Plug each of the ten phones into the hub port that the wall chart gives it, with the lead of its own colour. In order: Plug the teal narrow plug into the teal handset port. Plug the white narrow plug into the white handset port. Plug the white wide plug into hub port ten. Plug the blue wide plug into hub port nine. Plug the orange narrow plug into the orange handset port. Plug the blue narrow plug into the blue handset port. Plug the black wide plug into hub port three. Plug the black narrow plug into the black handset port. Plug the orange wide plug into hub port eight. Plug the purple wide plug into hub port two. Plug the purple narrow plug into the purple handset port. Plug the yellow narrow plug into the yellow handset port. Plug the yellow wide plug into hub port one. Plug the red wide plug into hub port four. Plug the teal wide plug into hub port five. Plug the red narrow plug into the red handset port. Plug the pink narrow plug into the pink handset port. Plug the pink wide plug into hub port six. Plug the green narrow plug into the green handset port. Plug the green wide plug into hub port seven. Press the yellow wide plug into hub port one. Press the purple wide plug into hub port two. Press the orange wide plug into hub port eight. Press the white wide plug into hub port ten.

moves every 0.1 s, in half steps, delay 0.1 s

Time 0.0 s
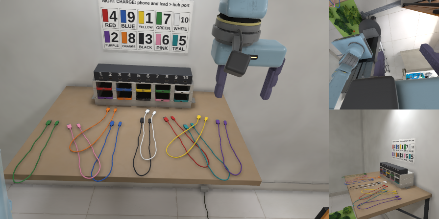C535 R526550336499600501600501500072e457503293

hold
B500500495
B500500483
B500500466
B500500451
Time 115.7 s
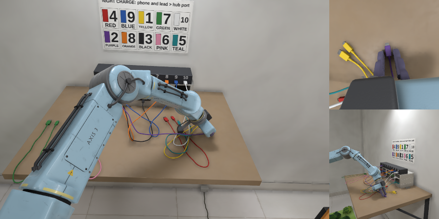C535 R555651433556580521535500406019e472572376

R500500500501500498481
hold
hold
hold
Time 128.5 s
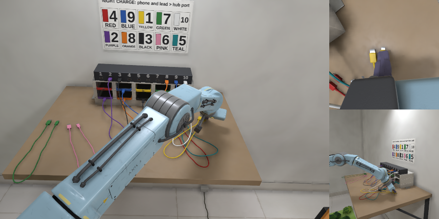C535 R556649455517581556595502469000e506582362

R509492495
R498474499497502500519
R494446495494504501500
R493424490490506503500
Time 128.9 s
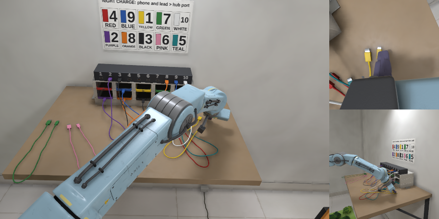C535 R558647454517582555595502468000e506580361

R493410487489508504500
R491408485486510505500
R488408483486510505500
R484412478485510506500
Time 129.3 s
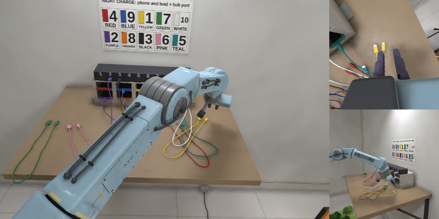C535 R557629451518586547593502463019e501570361

R475430460477516510500
R466456446472520514500
R464486445471522515500
R471506450472520516500
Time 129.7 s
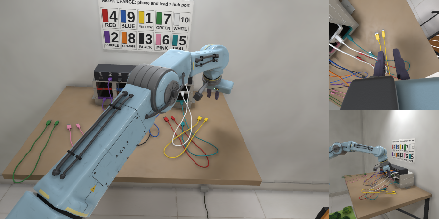C535 R552615445516592534589501454019e496561361

R478512463477516513500
R485508476485510509500
hold
hold
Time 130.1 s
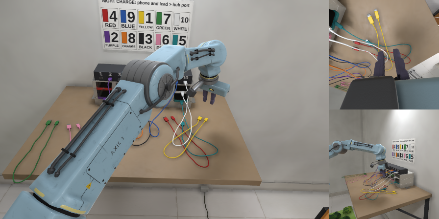C535 R546615435509598515581501442019e494560361

hold
R498500499
hold
hold
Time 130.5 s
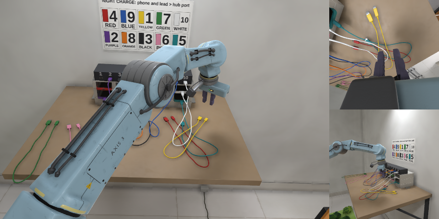C535 R546615435509599514581501442019e494560361

hold
R497500500508498493500
R493500502517496488500e469444484
R486498502524496485500
R486502502529494482500
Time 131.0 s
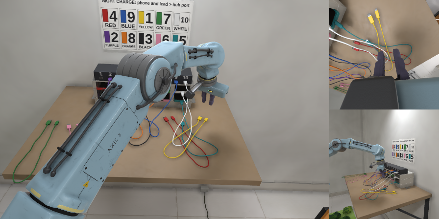C535 R545615435512598518582501442019e490554360

R486502502530494480500
R489504504526494482500
R494516511524496485500
R507538520515498491500
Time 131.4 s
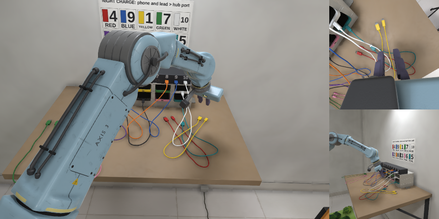C535 R542616436524588541585501447019e485542354

R517556533
R522570540
R525572540
R525572540
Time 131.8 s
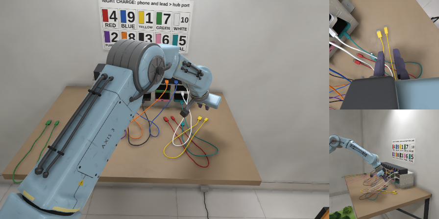C535 R545627442527584546585501447019e489550358

R524574541
R522572540
R522566537
R516550528
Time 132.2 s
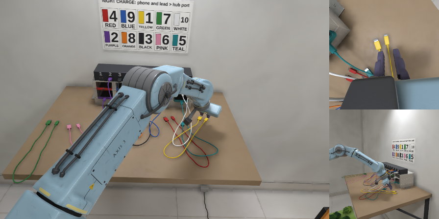C535 R550643451527585546585501447019e494568365

R511534519
R507518510
R504510505
hold
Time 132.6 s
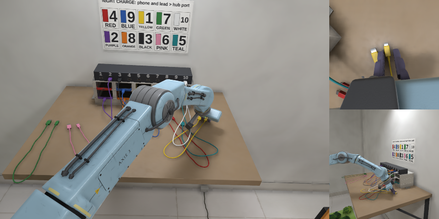C535 R553651455527584546585501447019e496581368

R500500500500500500481
hold
hold
hold
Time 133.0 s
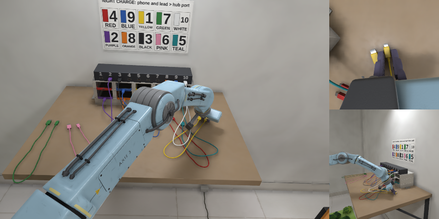C535 R554652455527584546585501447012e496581368

hold
hold
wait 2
R501486496
R500466487
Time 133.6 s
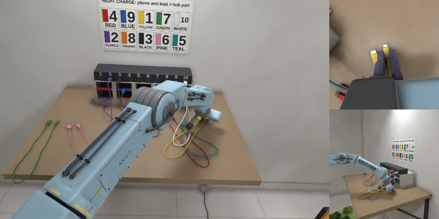C535 R554652455527584546585501447011e496581368

R499440469500496500500
R498422453500492500500
R501414443500492500500e500400454
R496414439500490500500e497402448
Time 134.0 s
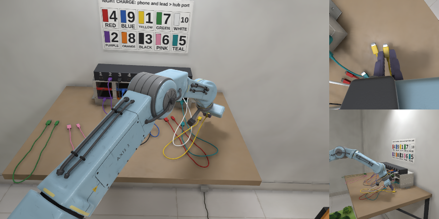C535 R553642451527584547586501449011e496567363

R487420435499486502500
R478426430499484502500
R463440426499484502500
R450452424499484502500
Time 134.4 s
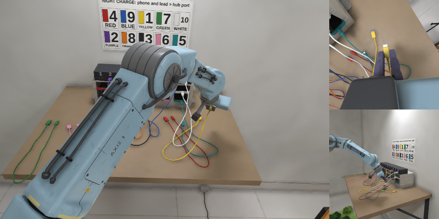C535 R550622435522584550591501458011e496545350

R441460422500482500500
R435466424500480500500
R424470434499480502500
R416476445499480502500
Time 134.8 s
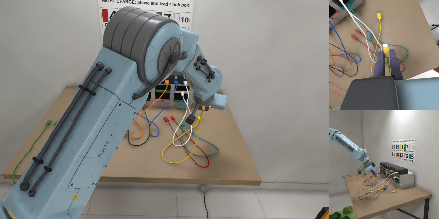C535 R538613418515584552596501470011e492528333

R406486465499480502500
R398494482499480502500
R394500499500482500500
R393504508500482500500
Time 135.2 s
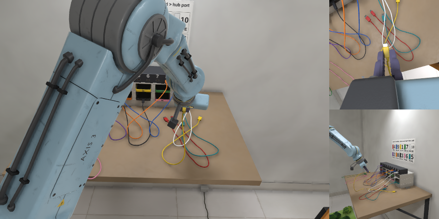C535 R518609410507584553599501485011e486519323

R396506524499484502500
R408508540499486502500
R423514564500490500500
R442516582500494500500
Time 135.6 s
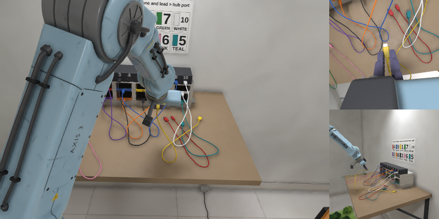C535 R498610414501584554600501496011e478517326

R457518595
R467518598
R469520600
R472524599
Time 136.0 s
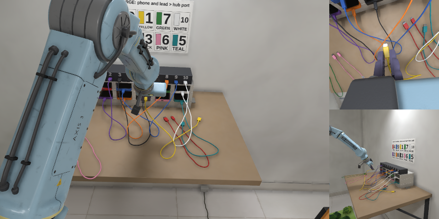C535 R485614435499585553600502500011e472525342

R480532598
R488542591
R493546581
R496544568
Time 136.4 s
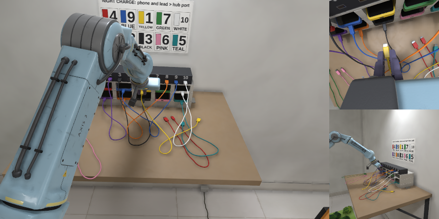C535 R481621456499585553600502500011e468539358

R499534544
R502524524
R503510510
hold
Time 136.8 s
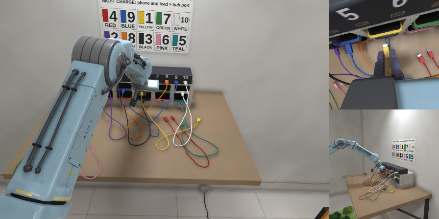C535 R480629467499585553600502500011e467551367

R501500498
hold
hold
hold
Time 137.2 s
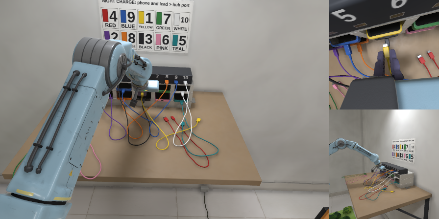C535 R480629467499584553600502499011e467551367

R503500510
R504500518
R503502520
R501500516
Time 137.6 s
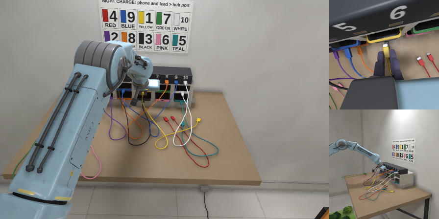C535 R481629469499585553600502499011e467553368

R499500514
R501500516
R499500517501500498500
R500500520
